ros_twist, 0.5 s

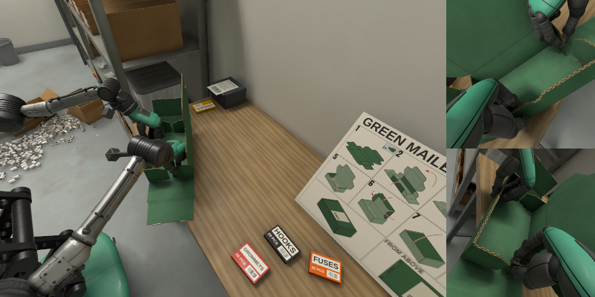R 550 -117 846, 13 -6 -99, 59 80 3, 0, tips 15 38 124, 24 49 124, 7 50 125, -11 43 56, -22 42 51. L 539 48 825, -11 -9 -99, -87 49 6, 0, tips 15 -39 125, 21 -51 126, 3 -52 124, -13 -50 123, -28 -49 109. Base. Camera 419 -568 1394, 39 58 -72, 83 -56 1

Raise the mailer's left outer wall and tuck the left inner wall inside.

right_twist: {linear: {x: 0.003, y: 0.000, z: 0.000}, angular: {x: 0.00, y: 0.00, z: 0.00}}
right_gripper: {position: 0.000}
right_thumb: {thumb_x: 0.000, thumb_y: 0.000, thumb_z: 0.000}
right_index: {index_x: 0.000, index_y: 0.000, index_z: 0.000}
right_middle: {middle_x: 0.000, middle_y: 0.000, middle_z: 0.000}
right_ring: {ring_x: 0.000, ring_y: 0.000, ring_z: 0.000}
right_little: {little_x: 0.000, little_y: 0.000, little_z: 0.000}
left_twist: {linear: {x: -0.029, y: -0.008, z: 0.000}, angular: {x: 0.00, y: 0.00, z: 0.17}}
left_gripper: {position: 0.000}
left_thumb: {thumb_x: 0.000, thumb_y: 0.000, thumb_z: 0.000}
left_index: {index_x: 0.000, index_y: 0.000, index_z: 0.000}
left_middle: {middle_x: 0.001, middle_y: -0.002, middle_z: 0.001}
left_ring: {ring_x: 0.000, ring_y: 0.001, ring_z: -0.002}
left_little: {little_x: 0.000, little_y: 0.000, little_z: 0.000}
cmd_vel: {linear: {x: 0.000, y: 0.000}, angular: {z: 0.000}}
